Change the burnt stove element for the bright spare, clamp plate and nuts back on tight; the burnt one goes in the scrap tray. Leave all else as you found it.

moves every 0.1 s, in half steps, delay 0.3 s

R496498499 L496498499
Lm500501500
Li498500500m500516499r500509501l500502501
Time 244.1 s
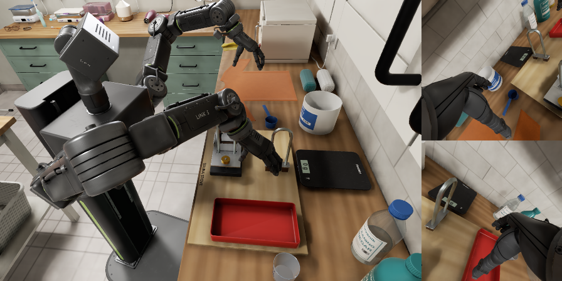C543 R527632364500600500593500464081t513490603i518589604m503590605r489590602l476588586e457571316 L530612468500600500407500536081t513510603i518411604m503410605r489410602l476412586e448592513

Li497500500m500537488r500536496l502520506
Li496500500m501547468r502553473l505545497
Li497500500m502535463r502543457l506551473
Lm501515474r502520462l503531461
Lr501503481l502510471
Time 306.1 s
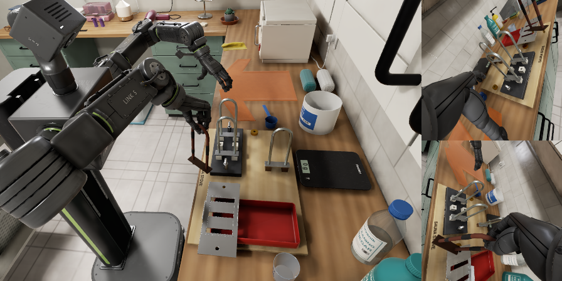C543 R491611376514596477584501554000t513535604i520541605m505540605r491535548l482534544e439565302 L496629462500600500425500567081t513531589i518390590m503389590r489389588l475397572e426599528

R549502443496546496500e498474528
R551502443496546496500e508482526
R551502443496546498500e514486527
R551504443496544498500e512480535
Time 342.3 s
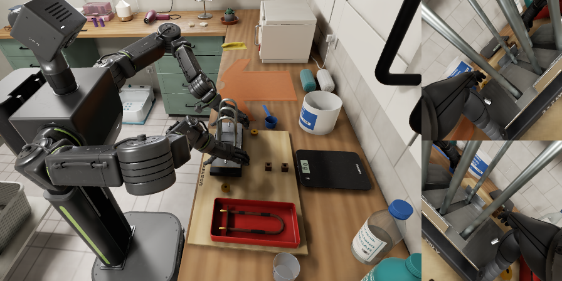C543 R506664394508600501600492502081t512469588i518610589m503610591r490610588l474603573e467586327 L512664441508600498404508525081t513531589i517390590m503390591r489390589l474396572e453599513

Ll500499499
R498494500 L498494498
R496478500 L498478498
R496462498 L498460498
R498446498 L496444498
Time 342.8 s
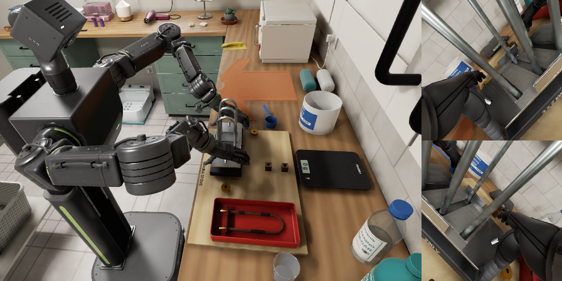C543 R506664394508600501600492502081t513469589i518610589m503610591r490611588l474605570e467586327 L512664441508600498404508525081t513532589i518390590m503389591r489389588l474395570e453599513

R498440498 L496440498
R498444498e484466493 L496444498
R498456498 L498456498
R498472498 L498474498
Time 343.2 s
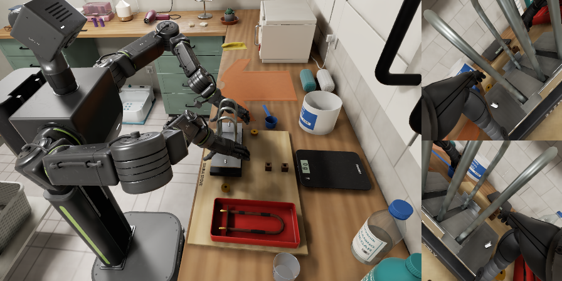C543 R506656394508600501600492502081t513469589i518610590m503610591r490611588l474605570e465582325 L511656441508600498404508525081t513532589i518390590m503389591r489389588l474395569e451596514

hold
hold
hold
hold
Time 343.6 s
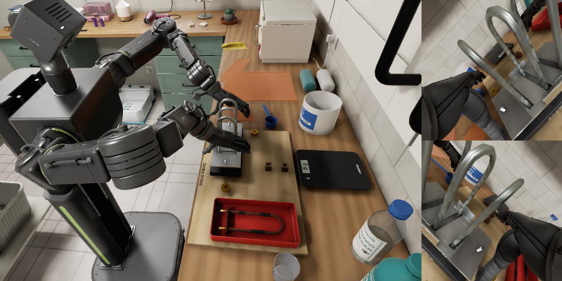C543 R506650394508600501600492502081t513469589i518610590m503610591r490611588l474605570e463578325 L511650441508600498404508525081t513532589i518390590m503389591r489389588l474395569e451594514

L498498498t500499501i500502502m500503502
Lt500494506i498508507m500527507r500513507l500503504
Lt500487510i496515511m501558496r500551506l502524517
Lt501483511i496518511m502563477r502572482l506558512
Lt502485508m502544465r502558465l508567483
Lt502491505r503526464l506545464
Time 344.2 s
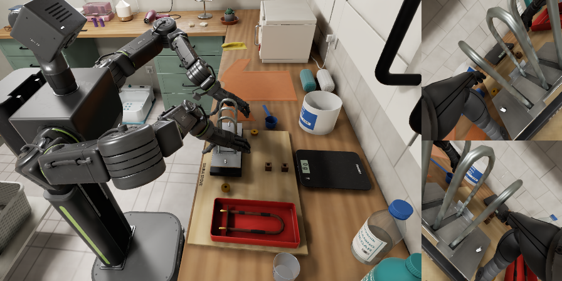C543 R506650394508600501600492502081t513469589i518610590m503610591r490611588l474605570e463578325 L511650441508600498404508525081t513528593i516394594m503407597r489397592l474397572e451594514

Lt501496502m501507490r501506481
Lt498498501m500501497
Li500501501r500500498
Lr500500499l500500498
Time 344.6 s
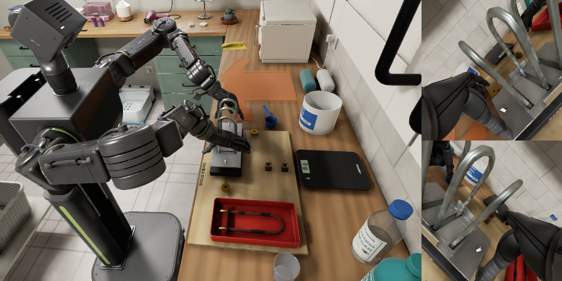C543 R506650394508600501600492502081t513469589i518610590m503610591r490611588l474605570e463578325 L511650441508600498404508525063t515512603i513410603m505463564r491466560l482467558e451594514

Lr500500499
Rt500503503i499496504m500491504r500497502
Rt500509508i497489509m500460505r499476509l501490510
Rt501514511i495483512m501436488r500437498l504460519
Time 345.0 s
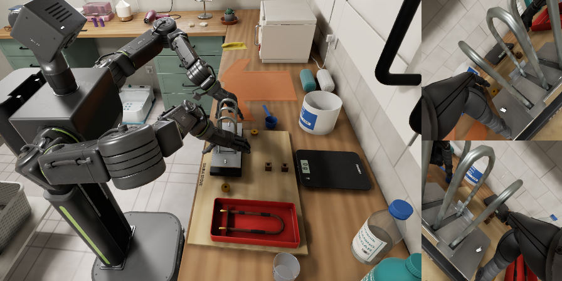C543 R506650394508600501600492502081t513469589i518610590m503610591r490611588l474605570e463578325 L511650441508600498404508525061t513510603i513411604m505463562r492466556l482467551e451594514

Rt502516510i496483510m501442471r502431474l507435501
Rt502513507m499467469r503453459l507442472
Rt500508503m500489483l504469463
Rt498503502m501498494l501494478
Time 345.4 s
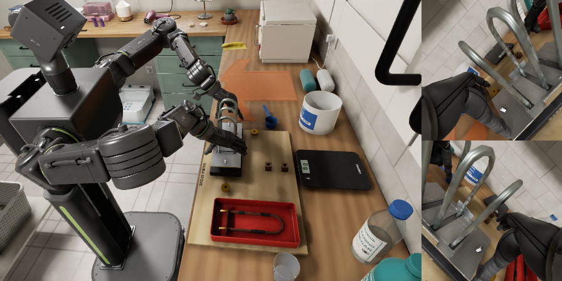C543 R506650394508600501600492502081t514479598i515597600m506557589r489564594l477579589e463578325 L511650441508600498404508525061t513510603i513411604m505463562r492466556l482467550e451594514

Rt498501500m501499497l501499494
Rr500500499l501500498
hold
R498500496500498500500t500506502i500490502l500500497 L502498500500504500500t500496501i499504501
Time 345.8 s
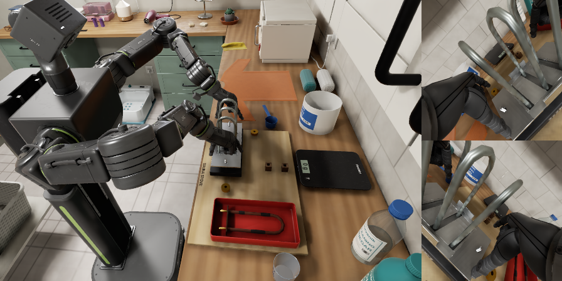C543 R506650394508600501600492502063t513489603i513589603m505538565r492534556l482533553e463578325 L511650441508600498404508525061t513510603i513411604m505463562r492466556l482467550e451594514

R497502490t500512502i500484502 L510500499500510500500t500490501i499509501
R497502480500498502500t500512501i500485501 L520502499502520502500t500489501i500511501e504496498
R496504470500496504500t500510500i500495500 L530504498502532504500t500488500i500512500e508492492
R496506462500496506500t500502500i500498500 L538504498504540504500t500490501i500510501m500500499r500500499l500500499
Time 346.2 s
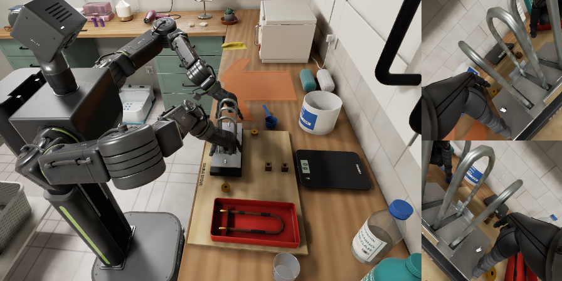C543 R506650394508600501600492502055t513493604i513584605m505537563r492534556l482533551e463579324 L512650441508600498404508527057t513508604i513414605m505463562r492466556l482467550e450594514

R495508454500494506500t500515500i501482499m500500498r500500499l500500499 L542506500502542504500t500500499i500501500m500501500r500499500l501500500
R495510448498494506500t500502500i500498500m500500499r500501500l501500500 L546506499502544504500t500499500i500501500m500500501r500500501
R495516444498492508500r500501500l500500501 L546506499502544504500t501481498i502519498m500500499r500500499l500500499
R495522446498492508500t499496499m500500501r500500501e479512457 L546506499502546502500t500499500i500500499m500499500r500501500l499500500
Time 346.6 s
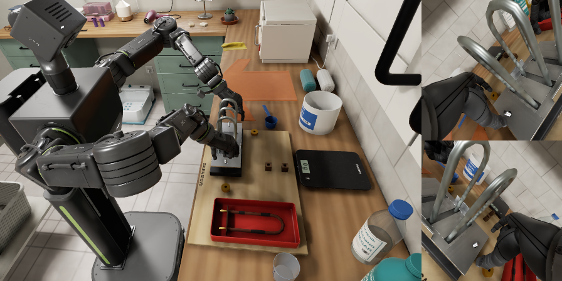C543 R506651389506600501600494504039t513504605i513573605m505537563r492534556l482533550e461579318 L517651441505600498411505545036t513494605i512428606m505463562r492466555l482467550e452593512

R495530452500492506500e484514463 L546508499502546502500t500502500i500496500r499500500
R494534462500494502500 L546516499502546502500m500500501r500500501l500500501
R494536472500494502500l500500499 L546528499502544502500
R497532480 L544540497502540500500
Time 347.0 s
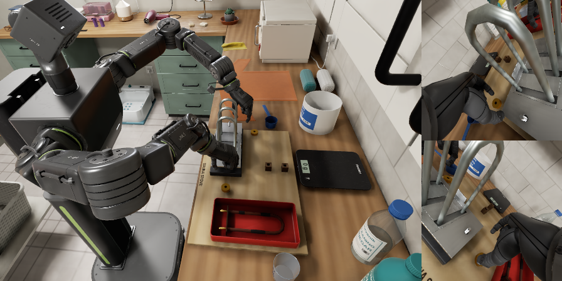C543 R505655379501600500600499509035t513507605i513571605m505537562r492534556l482533551e457581310 L526653441501600499426502567027t513488605i513434605m505463562r492467555l482467550e457595509

R497526486 L536546498502534498500t500501500
R497520490500498500500 L526540498500526498500
L512524499
L502510500
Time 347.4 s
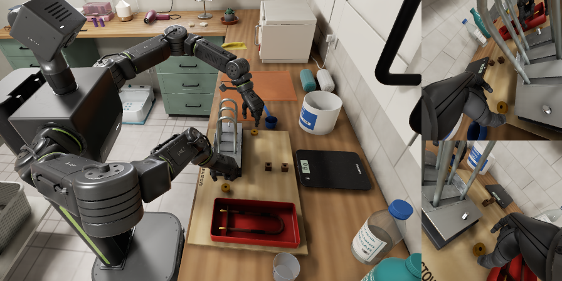C543 R505661375500600500599500512035t512507604i513572605m505537563r492534556l482533550e456585307 L534658441500600500445500584035t513493605i513428606m505463563r492466556l482467550e464602502

hold
hold
hold
hold
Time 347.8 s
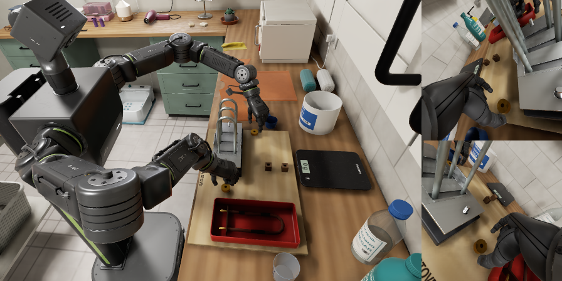C543 R504663374500600500599500513035t512507604i513572605m505537563r492534556l482533550e456586306 L537662441500600500453500588035t513494605i513428606m505463563r492466556l482467550e465606500

hold
L498498500
L500498502
hold
L498498500
hold
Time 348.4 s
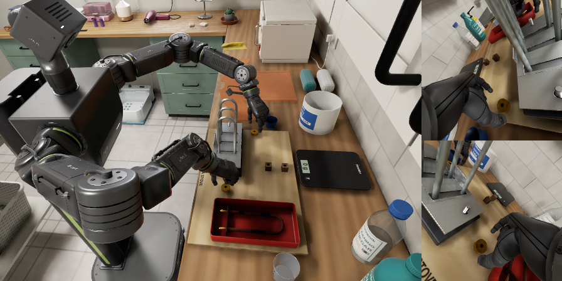C543 R504663374500600500599500513035t512507604i513572605m505537563r492534556l482533550e456586306 L537662441500600500453500588035t513494605i513428606m505463563r492466556l482467550e465606500

hold
R498516498t501502500i500498500 L496516498t500499500i500501500
R498532498t501505500i500495500 L494532496t500496500i500504500
R500544498t500505500 L496544496e505518490
R498540500t500505500i500495500 L498540498t500496500i500504500e507514490
R498526500t500504500i500495500 L498526498t500496500i500505500
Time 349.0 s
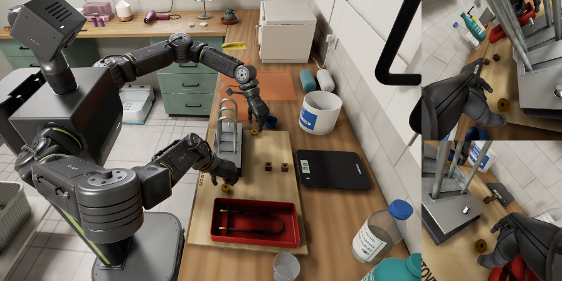C543 R504664374500600500599500513034t513508604i513571605m505537563r492534556l482533550e457588306 L537664441500600500453500588035t513493605i513429606m505463563r492466556l482467550e465607500

R496512500500500498500t500504500i500495500 Lt500496500i500505500
Rt500504500i500495500 L496502500t500496500i500505500
Rt500504500i500495500 Lt500496500i500505500
Rt500504500i500495500 Lt500496500i500506500
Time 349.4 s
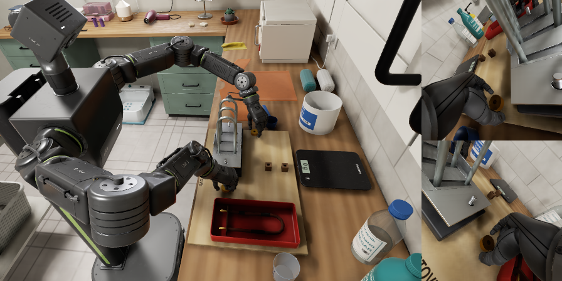C543 R505670374500600500599500513025t513513604i513564605m505537563r492534556l482533550e458591307 L537670441500600500453500588027t513488605i513435606m505463563r492466556l482467550e466608500

Rt500504500i500495500 L498498498t500496500i500506500
Rt500504500i500495500 Lt500495500i500506500
Rt500504500i500499500 Lt500495500i500506500
R498498498i500496499r500500499 Lt500499500i500502500
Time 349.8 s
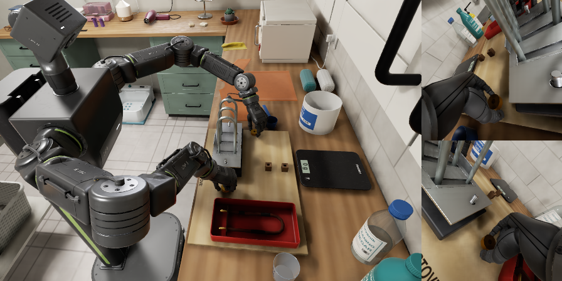C543 R505671374500600500599499513017t513518604i513558606m506537563r492534556l482533550e458592307 L537671441500600500453500588019t513484605i513441606m505463563r492466556l482467550e466609500

Rt500509498i501490497m500500498r500500498l501500499 Lt500494499i501507498m500500499r500500499l501500499
Rt501514496i502484495m500500497r500500497l501500498 Lt501488497i502513496m500500497r500500498l501500498
R498496500 L498494500t501484496i502516495r500500497
R498480500t501515496i502484495m500500497r500500498l501500498 L496476500m500500497l501500498
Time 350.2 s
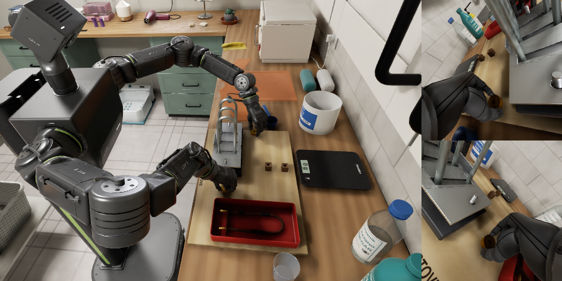C543 R505671374500600500599500513015t513520605i513557606m506537562r492534555l482533550e458591307 L537670440500600500453500588016t513482605i513444606m505463563r492466556l482467550e466609500

R498458500r500500498l500500498e492470502 L496450500t501483496i502516495m500500497r500500498l501500498
R498430500m500500497r500500498e484452499 L494418500502498500500r500500498
R496412504r500500498l500500498e480444501 L492398500502494500500m500500497r500500498l500500498
R497410524500494500500 L482410499500482500500
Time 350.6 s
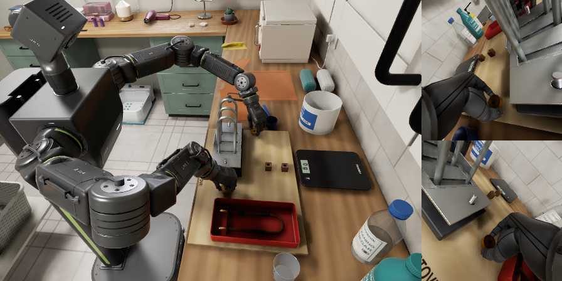C543 R505669374500600500599500513014t513520604i512555605m506537559r492534553l483533547e457590306 L537669441500600500453500588014t513480605i513445606m505463559r492467553l483467548e465607500

R499420548498488500500m500500498r500500498l500501498 L472436500500468500500m500500497r500500498l500500498
R502448574498480500500 L464466502500458500500
R505474588500478500500e530482560 L460482502500456500500m500500498r500500498l500499498
R505496582500480500500m500500498r500501498l500501499 L460490502500456500500
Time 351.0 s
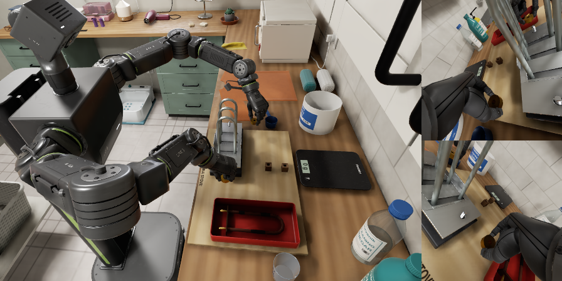C543 R505655376501600500599499515014t513520604i512555605m506537556r492533550l482533545e455580308 L535653440500600500447500585014t513480605i513445606m505463556r492467551l483467546e462598503

R502504564500484500500 L460492500498456502500
R500504536502490500500 L460494500498456502500m500499499r500499499l500499499e481468509
L460496498500456500500
Rm500501499r499501499 L460498498500456500500
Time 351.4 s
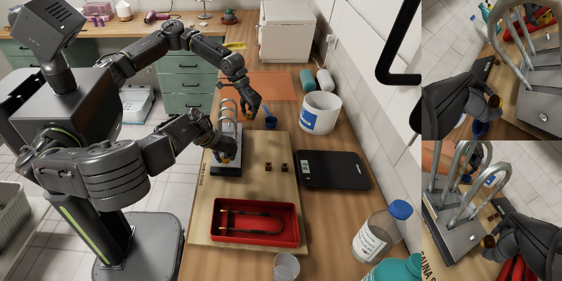C543 R506651390500600499596500527014t513520604i512555605m506537554r492534548l482534544e460578318 L529650441501600501427500568014t513480605i513445606m505463554r492467549l482466544e457592507

L460498498500456500500
L460500500500454500500r499499499l500499499
R498498500 L460502500500454500500
L462502500500456500500
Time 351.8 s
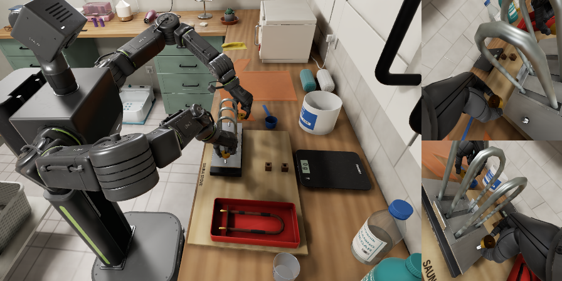C543 R506651393500600500595500530014t513520604i512555605m506538553r492535547l482535543e461579319 L522650441500600500411500546014t513480605i513445606m505462553r492466548l482466543e454588509

L464500500500458500500
L470500500500464500500r500499500e506490492
L476500499500472500500e507490490
L484500499
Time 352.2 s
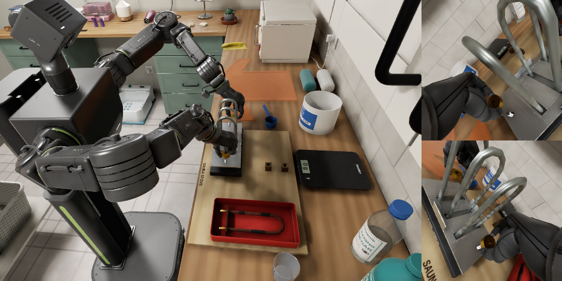C543 R506651393500600500595500530014t513520604i512555605m506538553r491535547l482535543e461579319 L515651442500600500402500521014t513480605i513445606m505462553r491465547l482465542e453587509

hold
hold
hold
hold
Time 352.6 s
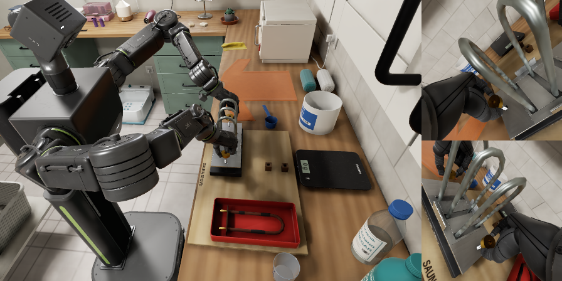C543 R506651393500600500595500530014t513520604i512555605m506538553r491535547l482535543e461579319 L512651442501600500400501505014t513480605i513445606m505462553r491464547l482465542e454586508

hold
L498500498
L496500498
hold
Rt500516496r500501500l500500499
L498498498
hold
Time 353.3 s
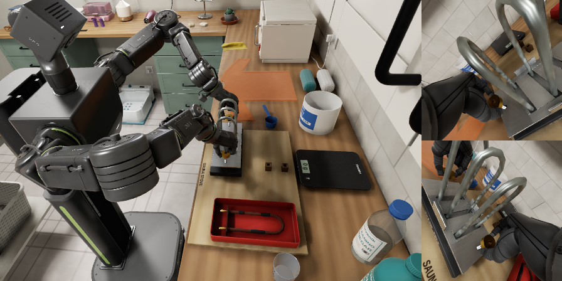C543 R506651393500600500595500530014t513520604i512555605m506538553r491535547l482535543e461579319 L512651442500600500400500505014t513480605i513445606m505462553r491464547l482465542e454586508

hold
R498502498 L498500498
R496506500 L498502498
R496510500 L498506500500498500500
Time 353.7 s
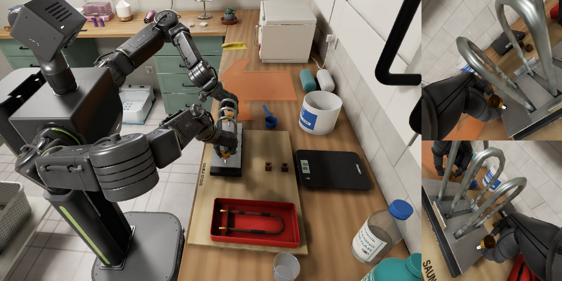C543 R506651393500600500595500530014t512520604i512555605m506538553r491536547l481535542e461579319 L512651442500600500400500505014t513480605i513445606m505462553r491464547l482465542e454586508

R496512500 L498508500
R498512498 L498508500
R498512498 L498506498
R498512498 L498504498
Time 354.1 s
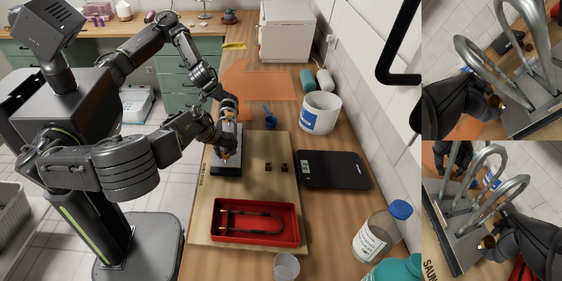C543 R506653393500600500595500530014t512520604i512555605m506538553r491536547l481535542e461580319 L512652442500600500400500505014t513480605i513445606m505462553r491464547l482465542e454587508

R496512498500504500500 L498506498
R498508500500510500500 L498510500
R498504500500516500500 L496512500
R498502500500526500500 L496510500500502500500
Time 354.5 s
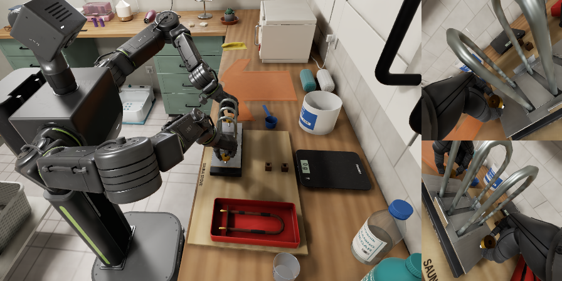C543 R506655393500600500596500529014t512520604i512555605m506538553r491536547l481535542e462581319 L512653442500600500400500505014t513480605i513445606m505462553r491464547l482465542e455587508

R498504498500536500500 L498506498500504500500
R498506498500542498500e512496533 L498506498500508500500
R498506498500544498500 L498506500500508500500
R498504498500538500500 L498506500500508500500
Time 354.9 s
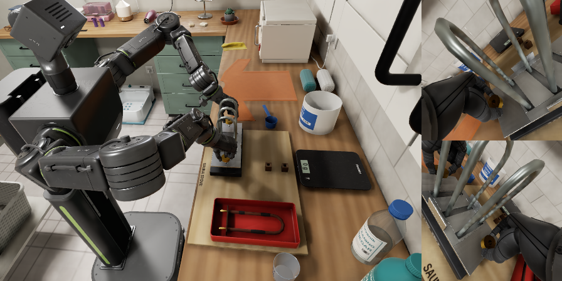C543 R506656393500600500599500515014t512520604i512555605m506538553r491536547l481535542e463582322 L512656442500600500400500506014t513480605i513445606m505462553r491464547l482465542e455588508

R498502498500530500500 L498506500500508500500
hold
R498500498500508500500t503516496i503486496
hold
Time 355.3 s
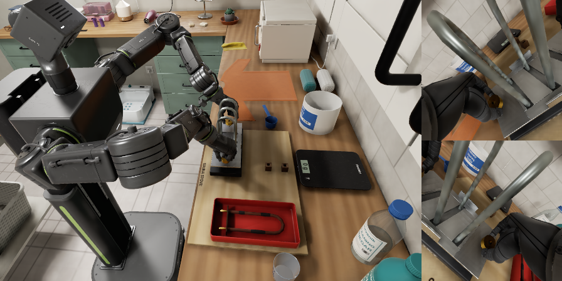C543 R506657393500600500600500492014t511520604i512555605m506538553r491536547l481535542e465581328 L512657442500600500401500511014t513480605i513445606m505462553r491464547l482465542e455589509

hold
hold
R498500500t502512497i500489497 Lt501488497i502512496
Rt501504499i500496499 Lt500496499i500504499
Rt500499500i500501500 Lt500501500i500499500
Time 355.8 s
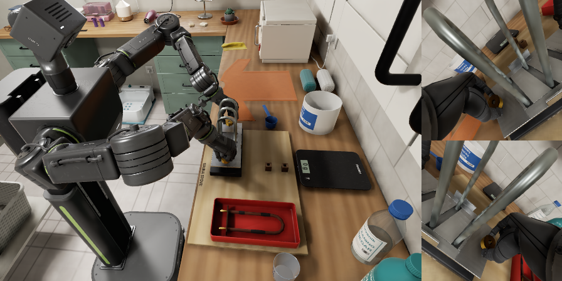C543 R506657393500600500599500488015t512519604i513556605m506538553r491536547l481535542e466582328 L512657442500600500401500512015t513481605i513444606m505462553r491464547l482465542e455590509

Rt500499500i501501500 Lt500501500i500499500
Rt500498500i500502500 Lt500502500i500498500
Rt500498500i500502500 Lt500502500i500498500
Lt500504500i500497500
Ri500502500m500499502r500500501l500500501 Lt500502500i500496500m500501502r500500501l500501501
Rt501501500m500499505l501499504 Lt500499500i500498500m500501506r500503503l500502504
Ri499501500m500498506r500498505l500499503 Lm500502506r500501505l500501503
Ri499501500m500499506r500499503l501499505 Lt500498500m500500506r500501503l500500504
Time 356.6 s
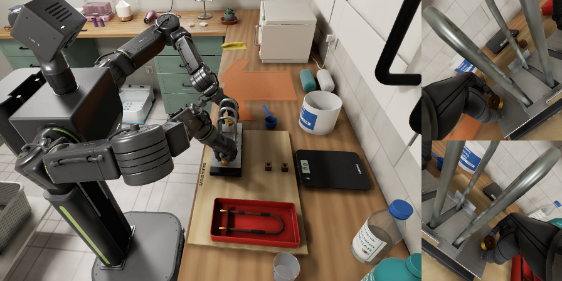C543 R506657393500600500599500488019t511517604i514559605m506538553r491536547l481535543e466582328 L512657442500600500401500512021t513485605i513440606m505462553r491464547l482465542e455590509

Rm499500505r500498504 Lm500500504r500500502l501501503
Rr500498503l501499503 Lr500500502l501501503
Rr500499503 Ll501501502
R498498500l500500501 L496498496m500500501r500500502
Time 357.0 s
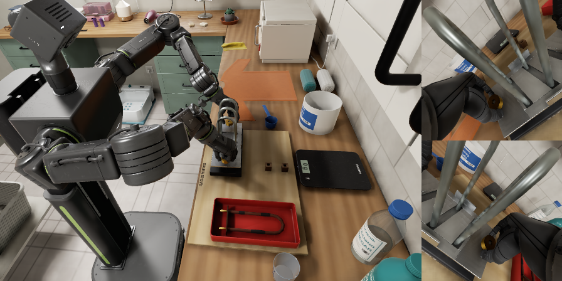C543 R506657393500600500599500488018t512518604i513560605m506536560r491534552l482533548e466582328 L512657442500600500401500512019t513483605i513439606m506464561r492466552l482466547e455590509

R499496512 L495496484r500500502l500500501
R495494524 L496494472l500500501
R482496529 L510496467
R467498524e500480530 L526498472r500500501e526490468
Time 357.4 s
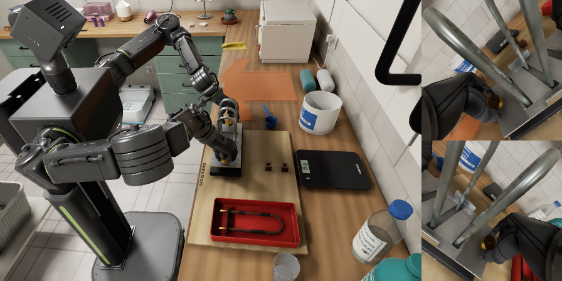C543 R506657394500600500599500488019t512518604i513561605m505536562r491533554l482533550e466582329 L512657441500600500401500512019t513483605i513439606m506464562r492466554l482467549e455590509

R470498496r500500501e491470513 L524498501
R482498463e483470483 L514496531
R479498443 L517496555
R474500435 L520498561t493496499
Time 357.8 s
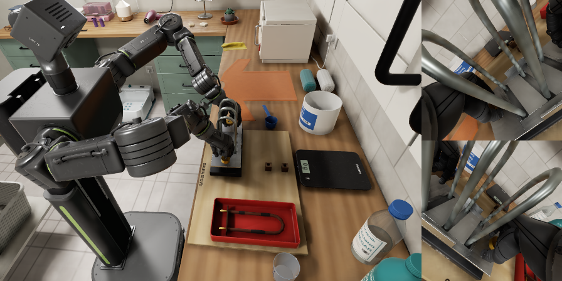C543 R502657398500600500599500489019t512518604i513562606m505536562r491533555l482533550e466579333 L515657437499600500401499512020t514484605i513439606m506464562r492466555l482467550e459588504

R513500451i499487499 L479500547t488491499e463528544
R563500478i500485499e505524484 L436498528t487481499e457530547
R571500516i500495499 L433502492t492482498e481518523
R545500541i499500500 L458500462t498496500e513500489
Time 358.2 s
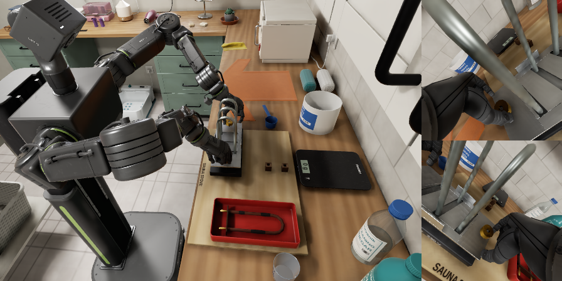C543 R500657388501600501599500489020t512518604i513563606m505537562r491533555l482533550e463577326 L516656445500600500401500512029t516493605i513439606m506464562r492466555l482467550e454590510

R527498555i500502500 L469500442t500502501e532492470
R521498557t508505500 L470498436t503504501i502505499e536490464
R479498545t515512501 L511500451t502503500i503513499e538492460
R434498528t517521501e495478522 L563500480i502514499e536496462
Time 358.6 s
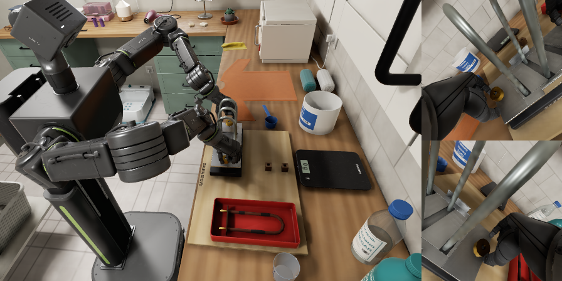C543 R510657393499600500599501489028t500508603i513560605m505536562r491533555l482533550e466580330 L508657442500600500401500511020t511479604i510428606m506464562r492466555l482467550e453592511

R431500492t509517499 L571500516i500503500e515502485
R455500459t500503500 L542498540i500499500e489506515
R468498438t497498500 L523496555i499498500e474508530
R472500436t496496500 L520498561t494496500e472512532
